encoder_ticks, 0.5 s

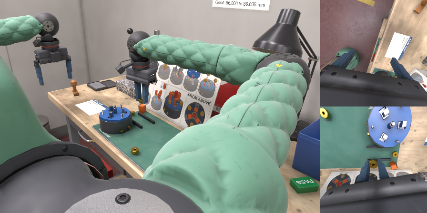R joints 91 -1 -89 83 -90 91 -93, 709 301 115, 0 0 -100, 5 100 0, 23. L joints 76 93 -69 116 93 -96 -77, 564 628 169, 1 0 -100, 98 -19 1, 105. Torso joints 665. Camera 11 -320 508, 72 55 -41, 61 -80 0
3079,2040,1036,2998,1022,3081,989,23,2917,3101,1266,3366,3108,956,1170,105,665

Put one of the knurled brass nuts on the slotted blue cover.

3088,1976,1042,2953,1029,3087,528,0,2917,3100,1266,3366,3108,955,1170,105,665
